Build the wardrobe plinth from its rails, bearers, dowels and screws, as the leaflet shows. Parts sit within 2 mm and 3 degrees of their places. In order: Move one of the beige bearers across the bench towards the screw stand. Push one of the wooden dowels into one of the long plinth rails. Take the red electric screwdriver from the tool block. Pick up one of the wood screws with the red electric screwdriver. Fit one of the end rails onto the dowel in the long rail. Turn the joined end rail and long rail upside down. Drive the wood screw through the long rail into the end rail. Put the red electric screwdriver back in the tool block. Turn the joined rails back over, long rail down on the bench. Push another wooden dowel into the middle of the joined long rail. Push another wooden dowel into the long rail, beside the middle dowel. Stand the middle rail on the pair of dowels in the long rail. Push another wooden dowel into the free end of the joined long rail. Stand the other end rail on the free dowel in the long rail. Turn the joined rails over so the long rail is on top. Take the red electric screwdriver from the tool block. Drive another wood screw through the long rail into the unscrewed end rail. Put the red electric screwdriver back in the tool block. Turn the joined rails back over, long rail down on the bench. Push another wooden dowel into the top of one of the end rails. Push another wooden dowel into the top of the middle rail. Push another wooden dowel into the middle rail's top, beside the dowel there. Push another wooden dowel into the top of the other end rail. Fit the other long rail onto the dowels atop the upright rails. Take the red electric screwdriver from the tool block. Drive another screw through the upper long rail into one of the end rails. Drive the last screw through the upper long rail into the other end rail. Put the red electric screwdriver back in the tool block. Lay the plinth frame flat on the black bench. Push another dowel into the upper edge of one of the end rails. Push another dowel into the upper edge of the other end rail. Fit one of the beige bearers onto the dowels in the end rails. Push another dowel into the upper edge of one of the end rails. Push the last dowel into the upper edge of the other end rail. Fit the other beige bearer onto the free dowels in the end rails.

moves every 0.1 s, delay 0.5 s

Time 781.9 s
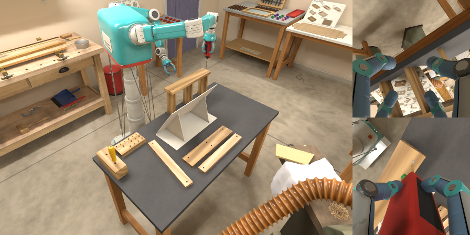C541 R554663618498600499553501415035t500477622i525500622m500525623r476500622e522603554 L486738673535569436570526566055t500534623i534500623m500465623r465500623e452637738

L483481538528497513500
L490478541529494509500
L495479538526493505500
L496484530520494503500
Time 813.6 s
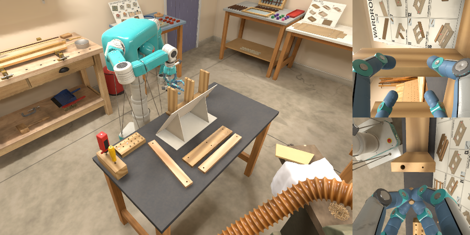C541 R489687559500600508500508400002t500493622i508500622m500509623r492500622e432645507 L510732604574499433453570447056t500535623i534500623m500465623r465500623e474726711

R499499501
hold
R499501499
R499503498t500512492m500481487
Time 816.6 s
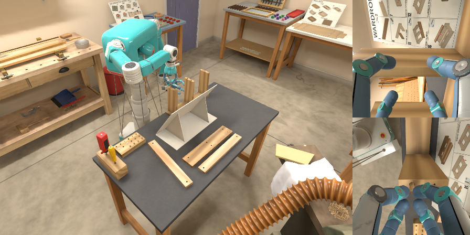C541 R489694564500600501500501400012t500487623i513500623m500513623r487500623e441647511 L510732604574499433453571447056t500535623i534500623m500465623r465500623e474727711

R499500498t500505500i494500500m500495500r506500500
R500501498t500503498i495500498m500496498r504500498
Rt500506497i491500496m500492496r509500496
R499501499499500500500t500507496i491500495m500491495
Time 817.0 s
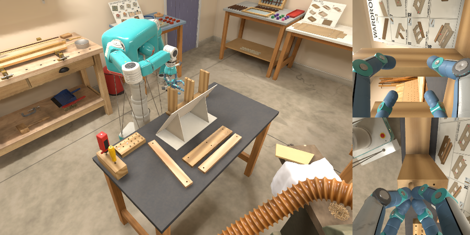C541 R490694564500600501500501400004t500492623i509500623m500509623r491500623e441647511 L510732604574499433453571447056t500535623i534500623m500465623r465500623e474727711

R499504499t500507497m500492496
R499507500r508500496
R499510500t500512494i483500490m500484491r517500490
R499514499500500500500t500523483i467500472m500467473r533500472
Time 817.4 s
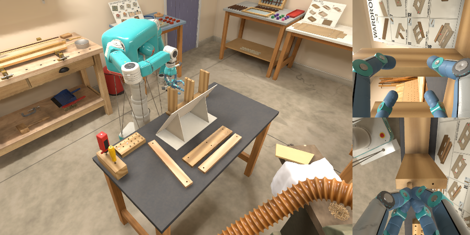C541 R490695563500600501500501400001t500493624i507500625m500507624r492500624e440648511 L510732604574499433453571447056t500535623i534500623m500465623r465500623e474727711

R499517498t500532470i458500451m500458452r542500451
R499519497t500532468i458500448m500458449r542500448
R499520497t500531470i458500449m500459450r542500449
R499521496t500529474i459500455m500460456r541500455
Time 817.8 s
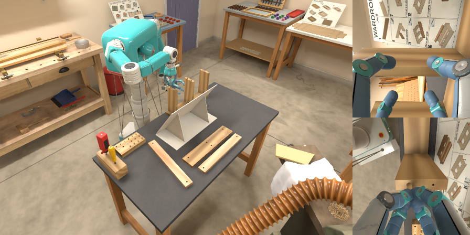C541 R490696563501600500500500400000t500495623i507500624m500507624r493500624e440648511 L510732604574499433453571447056t500535623i534500623m500465623r465500623e474727711

Rt500526479i462500462m500463463r538500462
Rt500523483i465500469m500466470r535500469
Rt500519487i469500475m500470476r531500475
Rt500516490i474500481m500475482r526500481
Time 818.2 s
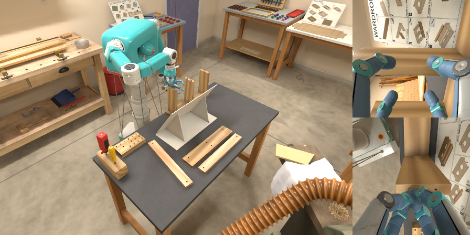C541 R490698564502600501501501400000t500497621i506500623m500505623r494500623e440650511 L510732604574499433453571447056t500535623i534500623m500465623r465500623e474727711

R499518496t500512494i479500487m500480488r521500487
Rt500507497i485500492m500487492r514500492
R499519496t500505498i489500494m500490495r511500494
R499520496t500506498i487500493m500489494r513500493
R499520496i486500492m500487493r515500492
R499520496t500505498i488500493m500489494r512500493
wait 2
Rt500504499
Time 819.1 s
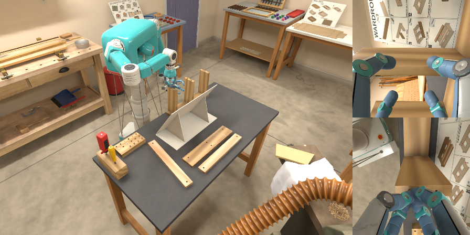C541 R490699564502600501501501400000t500497621i507500624m500506624r492500625e440650511 L510732604574499433453571447056t500535623i534500623m500465623r465500623e474727711

R499517495t500503500i491500496m500492496r509500496 Lt500504500i504500500m500496500r496500500
R499507494t500501500i497500499m500497499r503500499 Lt500512500i513500500m500487500r487500500
R496496491t500499500i501500500m500501500r499500500 Lt500520500i521500500m500480500r480500500
R487491480t500499499i502500500m500502500r498500500 Lt500524500i525500500m500475500r475500500
R475490467t500500498i503500499m500504500r497500499 Lt500526500i527500500m500473500r473500500
R467502459t500491500i508500499m500510500r492500499 Li519500499
R464517454t500491501i507500499m500509500r493500499 Lt500509499r490500499
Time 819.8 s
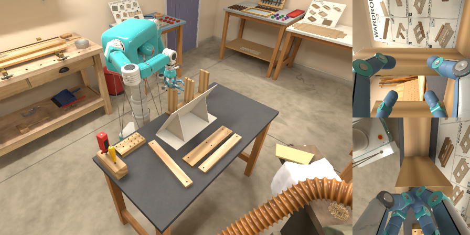C541 R490699564502600501501501400000t500497621i508500625m500506624r492500625e439650511 L510732604574499433453571447061t500537623i536500623m500463623r463500623e474727711

R463524451t500492501i505500499m500507499r495500499
R462525450
R462524451
R462524451
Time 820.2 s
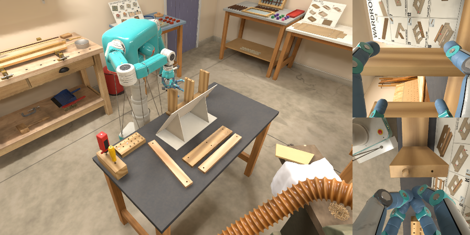C541 R482697553501600500500500400002t500494622i511500624m500509624r489500624e425647505 L510732604574499433453571447122t500568624i568500624m500433624r433500624e474727711

R462525450t500499500
R462525450
R462524451
R462524452
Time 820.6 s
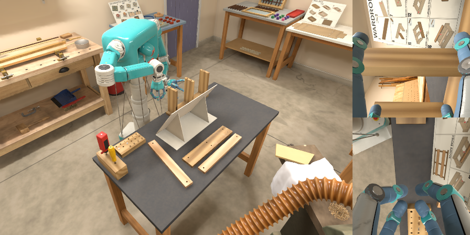C541 R468706535500600500501500400018t500485623i516500623m500516623r483500623e405645501 L510732604574499433453571447126t500573623i572500623m500427623r428500623e474727711

R463524453499499499500
R465522456
R472517465
R481512476
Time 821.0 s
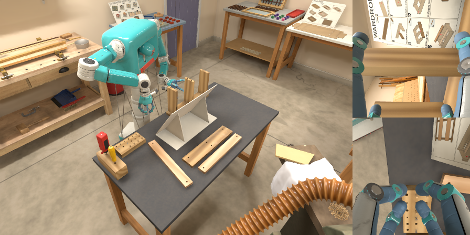C541 R449719511500600501501501400020t500483623i517500623m500517623r483500623e383635505 L510732604574499433453571447126t500573623i572500623m500427623r428500623e474727711

R490505487
hold
hold
R500499501
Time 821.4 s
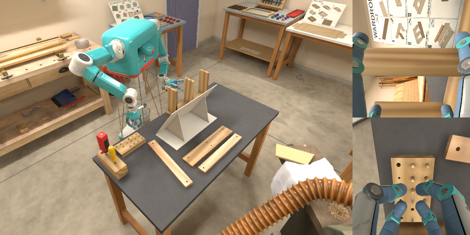C541 R434729492501600501501501400020t500483623i517500623m500517623r483500623e378633507 L510732604574499433453571447126t500573623i572500623m500427623r428500623e474727711

R500501501
R500509501
R500519501
R500528501e509517494
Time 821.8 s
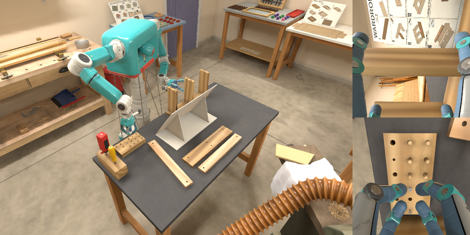C541 R431731487501600501502501400020t500483623i517500623m500517623r483500623e377633507 L510732604574499433453571447126t500573623i572500623m500427623r428500623e474727711

R499531501
R500527500
R499522501
R499511500
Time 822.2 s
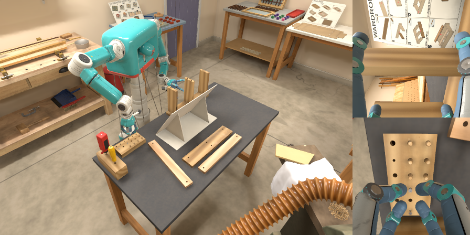C541 R431734487501600501502501400020t500483623i517500623m500517623r483500623e378636506 L510732604574499433453571447126t500573623i572500623m500427623r428500623e474727711

hold
hold
hold
R500500500t500504500i495500500m500496500r505500500
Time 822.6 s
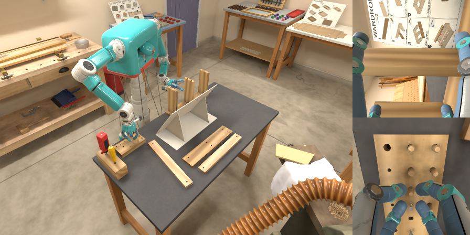C541 R431747487501600501501501400020t500483623i517500623m500517623r483500623e382643504 L510732604574499433453571447126t500573623i572500623m500427623r428500623e474727711

hold
R500501501t500504500i495500500m500495500
R499501501500500501500t500504500i495500500m500495500r505500500
R499502501t500504500i495500500m500495500r505500500
R500500501t500504500i495500500m500495500r499500500
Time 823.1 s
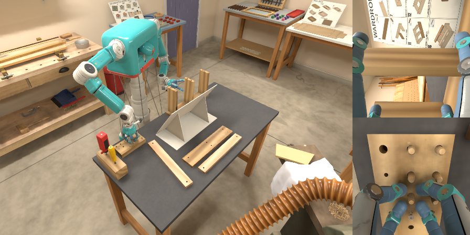C541 R431749487501600500501500400019t500484623i516500623m500516623r484500623e382644504 L510732604574499433453571447126t500573623i572500623m500427623r428500623e474727711

R500487501t500504500i501500500m500495500
R503471501501501499500t500501500i498500499m500498499r503500499
R515461508502502498500t500505497i490500495m500491495r511500496
R531460517504502497500t500510493i483500490m500484489r517500491
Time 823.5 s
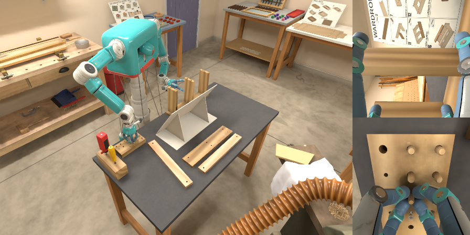C541 R431748487500600500501500400008t500490623i510500623m500511623r489500623e382644504 L510732604574499433453571447126t500573623i572500623m500427623r428500623e474726711

R544467524507503497500t500509494i487500492m500486491r514500492
R552473528508504497500t500508495i488500493
R555476532508503496500
R554477534508503497500
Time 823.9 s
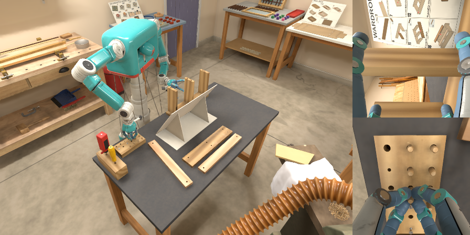C541 R433739489501600502500502400004t500491623i508500623m500509623r490500623e381638505 L510732604574499433453571447126t500573623i572500623m500427623r428500623e474727711

R553477536508502498500
R552477538507501498500e537513496 Le501500500
R551476540506501499500
R549475541505500499500
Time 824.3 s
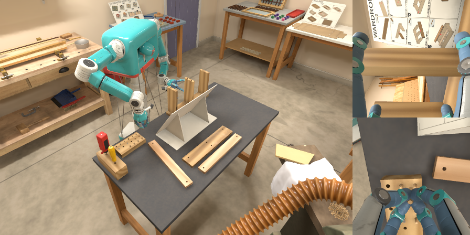C541 R455726501507599512496512401003t500492622i507500622m500508623r491500623e387641503 L510732604574499433453571447126t500573623i572500623m500427623r428500623e474727711

R546475543504499500500
R543474545503499501500
R541472547502499501500
R539471549501498501500
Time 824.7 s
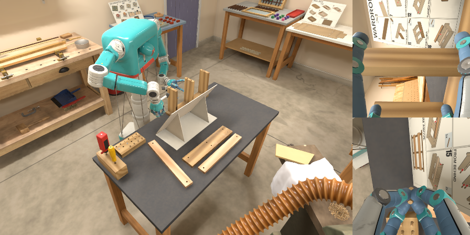C541 R478716517509597522494522403003t500492622i507500622m500508623r491500623e403647501 L510732604574499433453571447126t500573623i572500623m500427623r428500623e474727711

R535471552500497502500e550494519
R532472554498497502500e551490524
R528472556496498502500e550487528
R524473558494498502500
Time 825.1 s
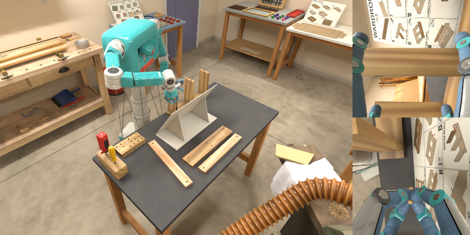C541 R495707533508596526495527404003t500492622i507500622m500508623r491500623e418650503 L510732604574499433453571447126t500573623i572500623m500427623r428500623e474727711

R520476562492498502500
R516481564490498502500
R509492563487498501500
R505504557487499500500
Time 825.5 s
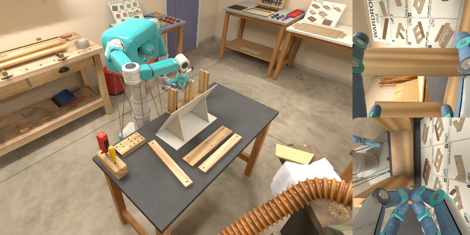C541 R512694559504597524498524403003t500492622i507500622m500508623r491500623e446647514 L510732604574499433453570447126t500573623i572500623m500427623r428500623e474726711

R501515538491500500500
R500521517496500500500
R499515504i489499494m499488493r514499492
hold
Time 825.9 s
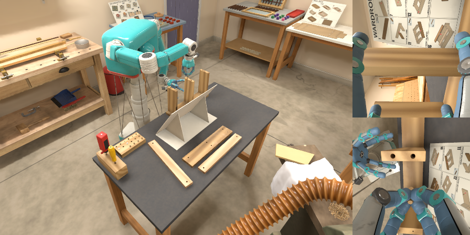C541 R519686582500599512500512401003t500492622i507500622m500508623r491500623e461641528 L510732604574499433453571447126t500573623i572500623m500427623r427500623e474727711

hold
hold
hold
hold
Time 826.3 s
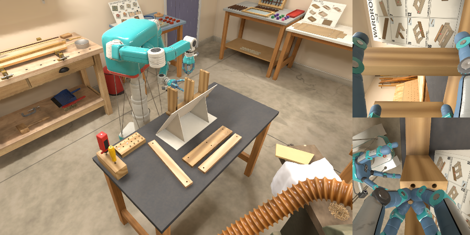C541 R520694595500600500500500400003t500492622i507500622m500508623r491500623e472642542 L510732604574499433453571447126t500573623i572500623m500427623r428500623e474727711

R500498500
hold
hold
hold
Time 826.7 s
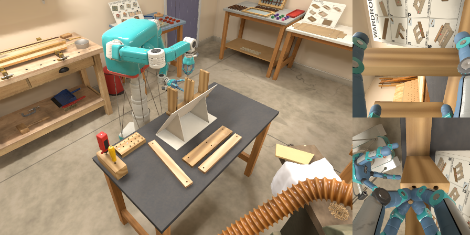C541 R520694595500600501500501400003t500492622i507500622m500508623r491500623e472642542 L510732604574499433453571447126t500573623i572500623m500427623r428500623e474727711

R499500499500500501500
R499502498500500502500
R500503497499500503500
R500503498499500503500
R500501499
R499500499
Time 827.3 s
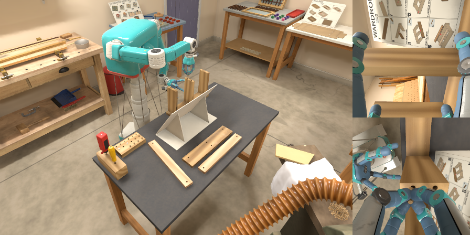C541 R520694595500600501500501400003t500492622i507500622m500508623r491500623e471642542 L510732604574499433453571447126t500573623i572500623m500427623r427500623e474727711

R498502499
R498504499i489499494m499488493r515499491
R498505499
R498506500
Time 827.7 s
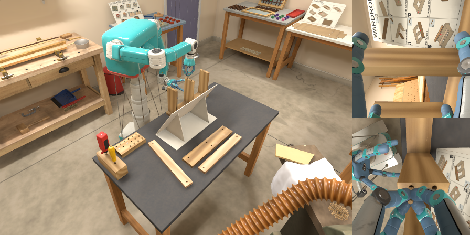C541 R521695594496600500500500400003t500492622i507500622m500508623r491500623e472642543 L510732604574499433453571447126t500573623i572500623m500427623r428500623e474727711

R499506500
R499506500i488499493m499487492r515499491
R499506500t500509495i486499492m499485491r517499490
Rt500511493i485499490m499483489r519499488
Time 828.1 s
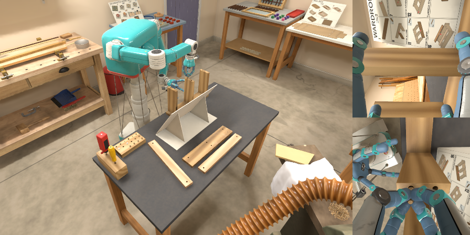C541 R520697594496600500500500400003t500492622i507500623m500508623r491500623e472643543 L510732604574499433453571447126t500573623i572500623m500427623r427500623e474727711

Ri484499490m499483489r519499487
Ri484499490m499483489r519499487
R499503500t500508495i488499493m499487492r515499491
R499499500t500503499i496500498m500495498r505500498
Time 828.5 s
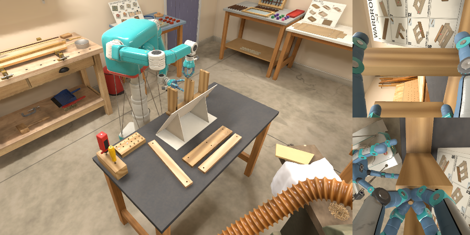C541 R520699594496600500500500400002t500492622i507500622m500508622r491500622e472644542 L510732604574499433453571447126t500573623i572500623m500427623r428500623e474727711

R499495500t500499500i501500500m500501500r499500500
R499491500t500498500i502500500m500502500r498500500
R499487500t500498499i502500499m500502499r498500499
R499486501r498500500
R500489501t500498500i504500500m500503500
Rt500498501i504500501m500503501
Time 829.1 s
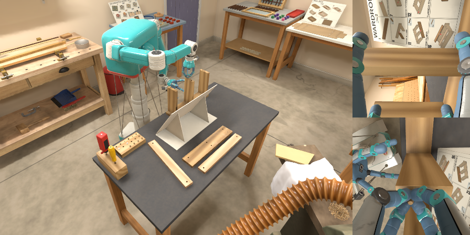C541 R520699594496600500500500400004t500491622i507500622m500509623r490500623e472644542 L510732604574499433453571447126t500573623i572500623m500427623r428500623e474727711

Rt500498501r499500501
R499498500i502500501
Rt500499501
Rt500503500i497500500m500497500r504500500
